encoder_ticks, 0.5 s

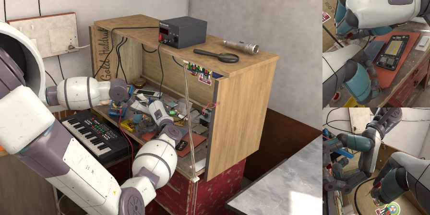R joints 42 13 -39 75 -38 26 22, 799 123 888, 83 49 -28, -18 70 69, 0, tips 21 43 153, 24 70 155, 9 56 79. L joints 42 34 -39 93 40 -56 15, 717 148 771, -4 -12 -99, -93 37 -1, 0, tips 24 -44 133, 27 -73 135, 9 -54 93. Torso joints 527. Base. Camera -74 -853 1592, 58 66 -47, 76 -65 3
2521,2198,1609,2907,1621,2348,2301,0,21,43,153,24,70,155,9,56,79,2525,2433,1610,3108,2502,1411,2213,0,24,-44,133,27,-73,135,9,-54,93,527,0,0,2048

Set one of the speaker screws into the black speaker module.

2521,2198,1609,2907,1621,2348,2301,0,23,53,150,25,61,152,9,56,79,2523,2432,1609,3106,2502,1414,2212,0,24,-45,133,27,-72,135,9,-55,93,527,0,0,2048
